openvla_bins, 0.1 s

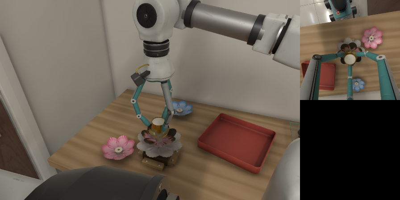R 24 63 589, 4 85 52, -45 -45 77, 45, tips 0 -29 199, 25 15 199, -25 14 199. Camera 487, -4 -85 -52

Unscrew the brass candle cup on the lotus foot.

128 128 128 130 164 150 68 128 128 128 128 128 128 127 129 128
